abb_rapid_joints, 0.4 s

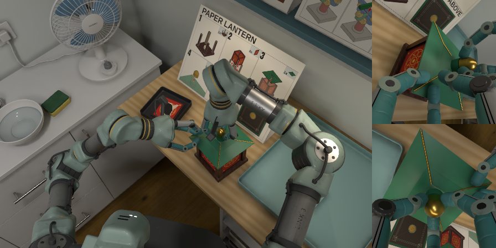R joints 99 18 -76 88 -133 136 146, 506 -59 161, 0 0 -100, 57 82 0, 20, tips 0 -18 146, 16 9 146, -16 8 146. L joints 54 32 -38 124 -137 86 -17, 497 16 138, 39 -76 -52, 23 -46 86, 14, tips 0 15 146, 13 -8 146, -13 -8 146. Torso joints 261. Base. Camera -32 -168 1033, 52 21 -83, 26 -96 -8
T_ROB_R: MoveAbsJ [98.5,18.1,-76.0,88.0,-133.4,136.0,145.6], vmax, fine, tool0;
T_ROB_R: g_MoveTo 20.5;
T_ROB_R: Set_thumb [0.0,-17.6,145.9];
T_ROB_R: Set_index [16.3,9.3,146.0];
T_ROB_R: Set_middle [-16.3,8.5,145.9];
T_ROB_L: MoveAbsJ [53.7,31.6,-37.7,124.3,-137.2,86.3,-17.2], vmax, fine, tool0;
T_ROB_L: g_MoveTo 14.4;
T_ROB_L: Set_thumb [0.0,15.1,146.4];
T_ROB_L: Set_index [13.0,-7.5,146.3];
T_ROB_L: Set_middle [-13.3,-7.9,146.4];
Set_torso [260.9];
Set_base [0.0,0.0,0.0];

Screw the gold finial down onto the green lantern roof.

T_ROB_R: MoveAbsJ [99.1,18.2,-77.0,87.8,-132.0,134.8,140.7], vmax, fine, tool0;
T_ROB_R: g_MoveTo 28.7;
T_ROB_R: Set_thumb [0.0,-22.5,146.3];
T_ROB_R: Set_index [19.5,12.1,146.6];
T_ROB_R: Set_middle [-20.6,10.3,146.4];
T_ROB_L: MoveAbsJ [53.5,31.6,-38.0,124.1,-137.4,86.3,-17.4], vmax, fine, tool0;
T_ROB_L: g_MoveTo 23.7;
T_ROB_L: Set_thumb [0.0,14.6,146.7];
T_ROB_L: Set_index [13.6,-8.3,147.0];
T_ROB_L: Set_middle [-16.5,-25.2,149.8];
Set_base [-0.1,0.1,0.0];
